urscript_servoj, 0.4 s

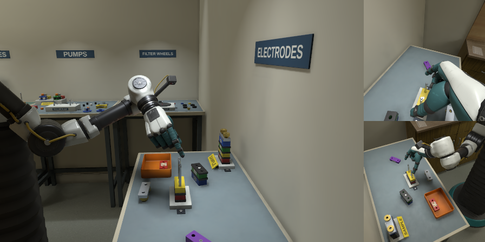R joints 29 2 82 -45 -97 113, 536 -382 166, 48 -22 -85, -42 -91 0, 61, tips 16 -5 124, 15 99 125, 6 43 74, -10 40 66, -21 39 59. Torso joints 441. Base. Camera 196 -998 432, 48 84 -26, 87 -49 0
servoj([0.5105, 0.0314, 1.4396, -0.7908, -1.6938, 1.9717])
rq_move(93)
set_thumb([0.016, -0.005, 0.124])
set_index([0.015, 0.099, 0.125])
set_middle([0.006, 0.043, 0.074])
set_ring([-0.010, 0.040, 0.066])
set_little([-0.021, 0.039, 0.059])
set_torso([0.441])
set_base([0.000, 0.000, 0.0000])

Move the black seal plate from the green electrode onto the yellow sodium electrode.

servoj([0.5480, -0.0515, 1.2479, -0.8273, -1.4928, 1.9977])
rq_move(92)
set_thumb([0.016, -0.006, 0.124])
set_base([0.000, 0.000, -0.0001])
